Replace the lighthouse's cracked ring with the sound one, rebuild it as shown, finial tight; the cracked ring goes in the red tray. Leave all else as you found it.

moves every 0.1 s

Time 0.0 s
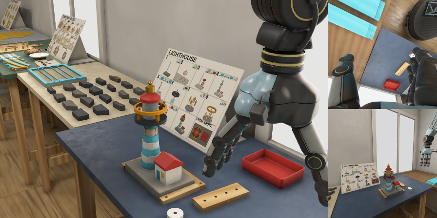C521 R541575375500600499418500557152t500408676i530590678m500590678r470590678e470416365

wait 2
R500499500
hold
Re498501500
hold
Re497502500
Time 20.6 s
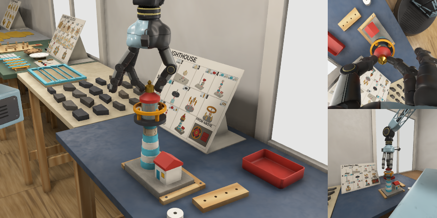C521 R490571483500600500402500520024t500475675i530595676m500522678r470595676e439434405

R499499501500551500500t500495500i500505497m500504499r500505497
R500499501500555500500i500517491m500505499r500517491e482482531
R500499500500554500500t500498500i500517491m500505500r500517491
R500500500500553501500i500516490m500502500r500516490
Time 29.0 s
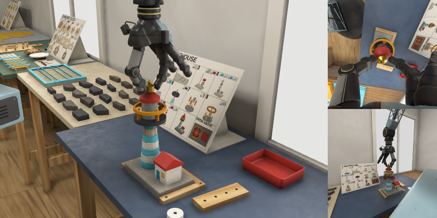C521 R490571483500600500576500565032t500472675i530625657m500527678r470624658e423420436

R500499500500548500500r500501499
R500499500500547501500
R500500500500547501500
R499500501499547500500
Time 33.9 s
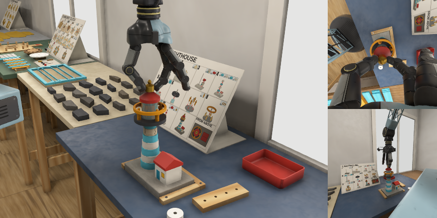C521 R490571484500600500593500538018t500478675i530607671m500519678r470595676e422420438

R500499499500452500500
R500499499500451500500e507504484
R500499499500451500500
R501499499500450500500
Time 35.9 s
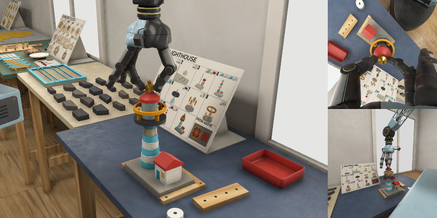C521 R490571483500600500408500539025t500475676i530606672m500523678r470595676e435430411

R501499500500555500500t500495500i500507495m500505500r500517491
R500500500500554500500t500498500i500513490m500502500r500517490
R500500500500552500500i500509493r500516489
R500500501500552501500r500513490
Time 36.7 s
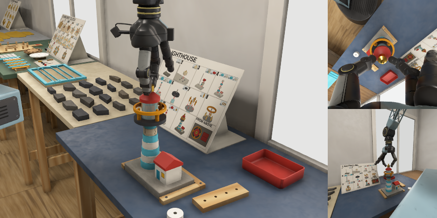C521 R490571483500600500533500594033t500471676i530619662m500527678r470624658e425421431

R500500500500549501500i500505495e494496514
R500500500500549501500i500504496
R500500500500549500500i500504496
R500500500499548500500
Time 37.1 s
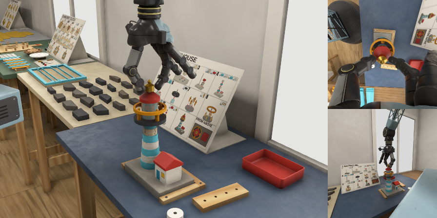C521 R490571483500600500586500551033t500471676i530620661m500527678r470625657e422420438

R499499500499547500500e495498510
R500500500500547501500
R500500499500548500500
R500500500500548500500
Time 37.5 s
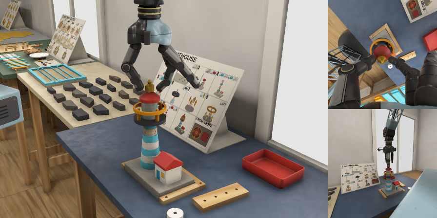C521 R490571483500600500599500485033t500471676i530621661m500527678r470625657e420419442

R499500501500547500500
R500500500500547500500
R500500500500547500500
R500500501500547500500e498499506
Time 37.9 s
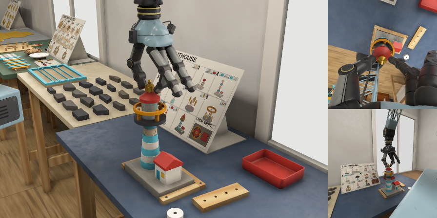C521 R490571483500600500568500427033t500471676i530621661m500527678r470625657e418419447

R500500500500546500500
R501500499500546500500
R500500500500546501500
R499500501500546501500
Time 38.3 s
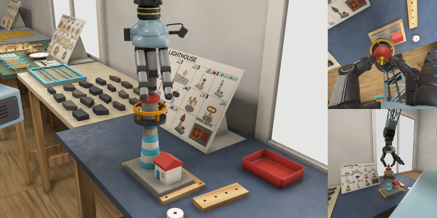C521 R490571483500600501508501400033t500471676i530621661m500527678r470625657e417418449

R500500500499545500500
R500500500499545500500
R500499501500544500500t500502500i500504496m500498500e498500505
R500500500500536500500t500505500m500495500
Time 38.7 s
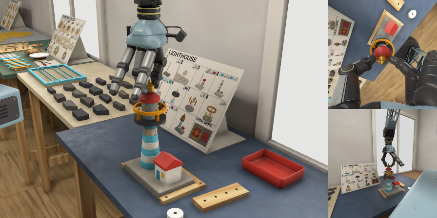C521 R490571484500600500447500415032t500471676i530621661m500527678r470625657e416418453

R500500499500525500500
R500500500500513500500t500505500m500495500
Rt500505500m500495500
Rt500501500m500499500
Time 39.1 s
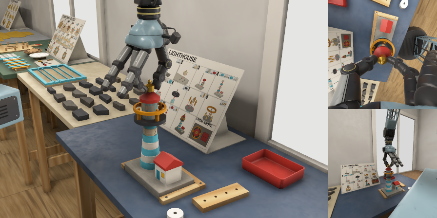C521 R490571483500600500428500431023t500476676i530620661m500522678r470625657e415418454

Rt500507497i500503497m500488495r500497503
R500500500500497500500t500515494i500499500m500477490r500493506
R500500500500482500500t500520491i500496503m500469485r500493506
R500499500500465500500i500495504m500470486r500492506
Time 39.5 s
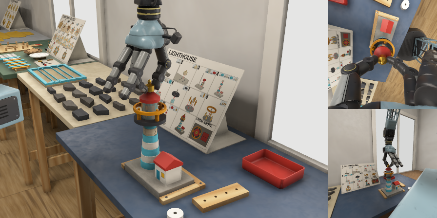C521 R490571483500600500435500424019t500478675i530615665m500520677r470619662e416418453

R500499500500455500500t500520492i500496503r500492506
R500499500500453500500i500497502r500492506
R500499500500453499500r500492505e502500489
R500499500501454499500i500499500r500492505
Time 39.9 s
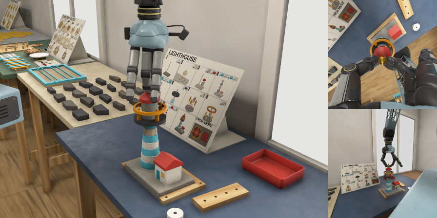C521 R490571484500600499494499400018t500478675i530607671m500520677r470610669e417418451

R500498499501454500500m500470486r500492505
R500499500500454500500r500492504
R500499500500454500500
R500498500501454500500
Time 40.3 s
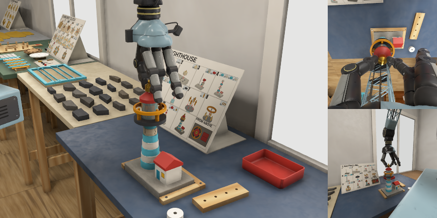C521 R490571483500600499556499417018t500478675i530602674m500520677r470600674e418419447

R500499500501454500500i500505497r500495502
R500499499500454500500e503501488
R500498499500454500500
R500498499500453500500
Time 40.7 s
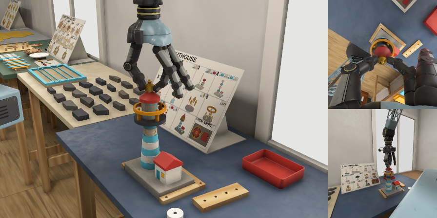C521 R490571484500600500595500469018t500478675i530606671m500520677r470595676e420419443

R500499499500452500500
R500499499500452500500
R500498499500452500500e506502486
R500498499500452500500
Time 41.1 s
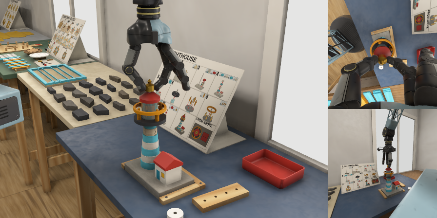C521 R490571484500600500593500536018t500478675i530607671m500520677r470595676e421420439

R500499499500452500500
R500498500500452500500
R500498500500451500500
R501498499500450500500e508505482
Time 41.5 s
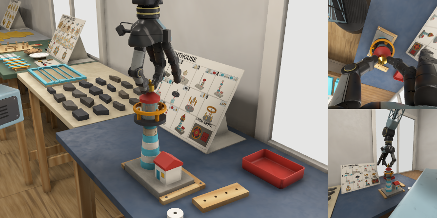C521 R489571484501600500549500587018t500478675i530607671m500520677r470595676e424421434

R501498499500450500500
R500498499500450500500
R500498500500449500500
R500498500500448500500e512509476
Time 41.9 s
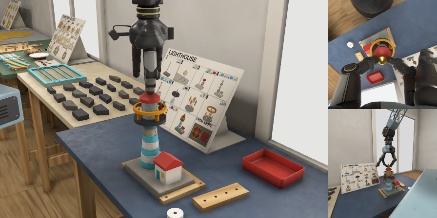C521 R489571483500600500479500598018t500478675i530607671m500520677r470595676e427423426

R500498500500448500500
R500498500500448500500
R500498500500447500500
R500498500500446499500
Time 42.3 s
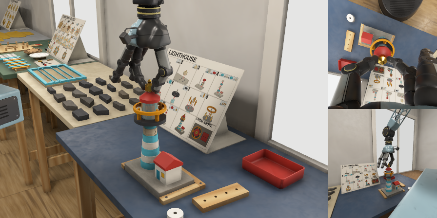C521 R490571483500600500418500557018t500478675i530607671m500520677r470595676e433428415

R500498500500450499500t500513495m500480492e515517470
R500498500500465500500t500503499m500495499
R500498500500480500500t500499500m500501500
R499498500500492500500
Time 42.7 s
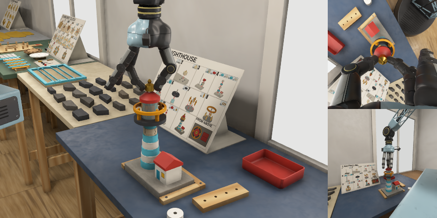C521 R490571483500600500400500508022t500477676i530607671m500522678r470595676e438433406

R499499500500504500500t500499500m500499499
R500500500500526500500t500499499m500500499
R500500500500545500500t500497499m500503499
R499499501500555500500t500496500m500503500
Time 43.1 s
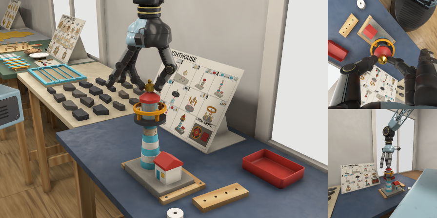C521 R490570483500600500407500537025t500475675i530607671m500523677r470595676e435430411

R500499500500556500500t500497500i500501499m500503500r500502499
R500499500500554501500i500508494r500515492e486487527
R500499500500552501500t500498501i500507495r500517491
R500499500500552500500i500515488m500501501r500516490
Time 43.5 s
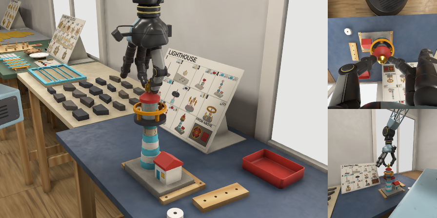C521 R490570483500600500460500592031t500472675i530609670m500526677r470607670e428424423

R500499500499552500500i500513490r500515489e489493522
R499499501499551501500i500509493r500513490
R500499499500551501500
R500500499500550500500i500505495
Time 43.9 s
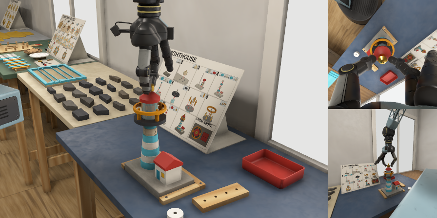C521 R490570483500600500532500595033t500471676i530620661m500527678r470623658e424421432

R500499500500550500500i500505495
R500499501500549500500i500504496r500501499e494497513
R500499500500548500500
R500500499500548500500
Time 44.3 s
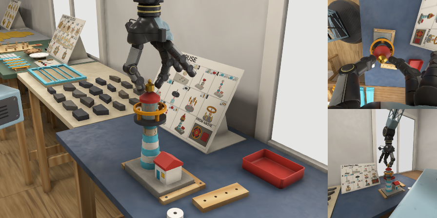C521 R490570483500600500586500551033t500471676i530624657m500527678r470624657e421420437

R500500500500548500500
R500499501500547501500
R500499500500547501500e496499508
R500499500500547500500
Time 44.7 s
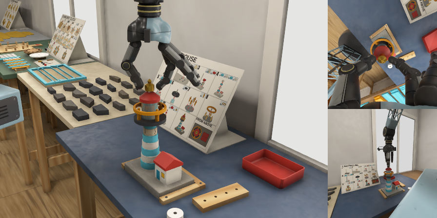C521 R490569483500600500599501486033t500471676i530624657m500527678r470624657e419419442

R500500500499547500500
R499499501499546500500
R500500500500542500500t500503500m500496500
R500500499500533500500t500506500m500494500
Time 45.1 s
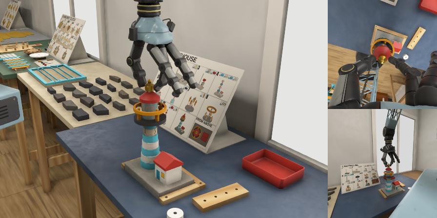C521 R490569484500600500570500429031t500471676i530624657m500526678r470624657e417418446

R500500499500522500500m500494500
R500500501500510500500t500506500m500494500
R500499500500503500500t500500499m500494500
Rt500506498i500499502m500490496r500498501
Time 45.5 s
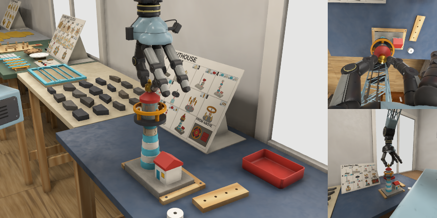C521 R490569483500600500554500416023t500475676i530624657m500521679r470624657e417418447

R500500500t500514494i500495505m500478490r500494505
R500500501500493500500t500522491i500493506m500469485r500492506e502500496
R500499501500476500500t500522491i500493506m500470485r500492506
R500499500500461500500i500492506m500469485r500492506
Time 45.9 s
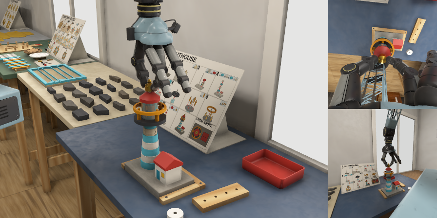C521 R490569483500600500565500424019t500477675i530618663m500519678r470617663e417418446

R500499500500454500500i500492506r500492505
R500499500500454499500i500492506r500492505
R500499500500454500500i500492505r500492505e504501488
R500499500500453500500
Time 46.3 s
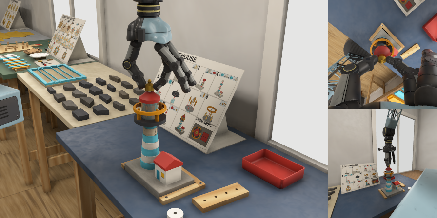C521 R490569483500600500598500479019t500477675i530609670m500520678r470607669e419419443

R500499500501452500500i500496503r500494504
R500499500501452500500i500494503r500493504
R500499499500452500500i500496502r500493504
R500499499500452500500i500502499r500493504
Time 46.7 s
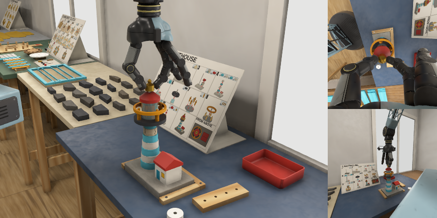C521 R490569484500600500589500546019t500477675i530600675m500519678r470599674e421419438

R500499500500452500500e506502485
R500499499500452500500
R500499499500451500500
R500499500500451500500
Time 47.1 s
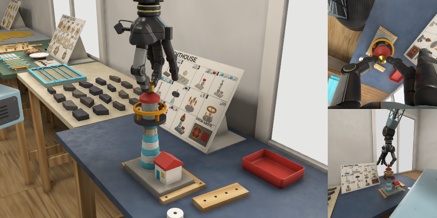C521 R490569484500600500539500592019t500477675i530605672m500520678r470595677e423421433

R500499499500450500500e508505481
R500499499500450500500
R500498499500450499500
R500499500500449500500
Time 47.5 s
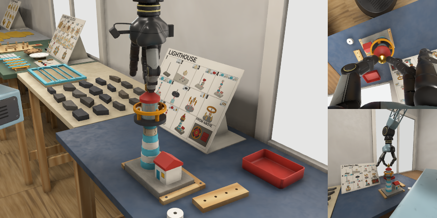C521 R490569484500600500470500595019t500477675i530606672m500520678r470595677e426423425

R500499499500448500500e513510474
R500499499501447500500
R500498499501450500500
R500498500500458499500
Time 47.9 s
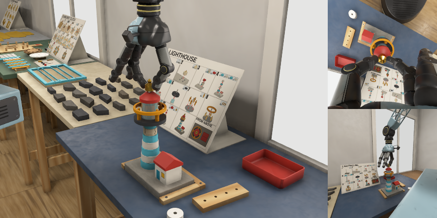C521 R490569483500600500413500550019t500477675i530606672m500520678r470595677e432427414

R500498500500468499500
R500498500500478500500
R500499500500485500500
R500497500500492500500
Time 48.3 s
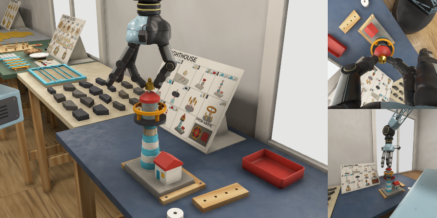C521 R490569483500600500401500516019t500477675i530606672m500520678r470595677e435430409

R499495500
hold
hold
hold
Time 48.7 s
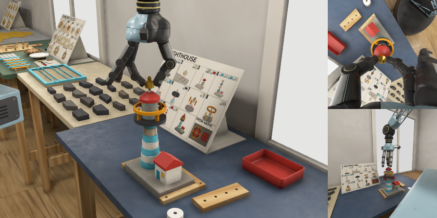C521 R490567483500600500401500514019t500477675i530606672m500520678r470595677e434430408

hold
R500491501t500518493m500471486
R501484504500501500500t500515495m500475489e494497498
R503485513500504500500t500513496m500479491
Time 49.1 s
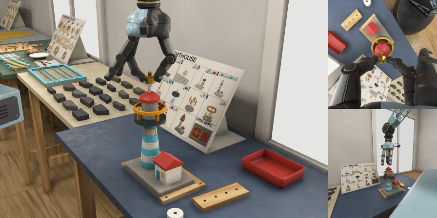C521 R490563484500600500401500515019t500477676i530606672m500520678r470595677e432429408

R505494523500507500500t500511496m500481492
R509505533500510501500t500510497m500483493e525510517
R508513537500511501500t500509497m500485494e533514521
R509523536500512500500e534516526
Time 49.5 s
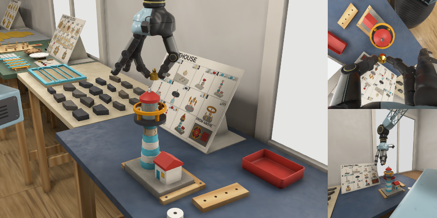C521 R493566497499600500404499529020t500477676i530606672m500520678r470595677e441432415

R508530534500513499500m500486494e532515530
R507537531500514499500t500508498m500486495
R509542529500515500500
R511547526500515500500
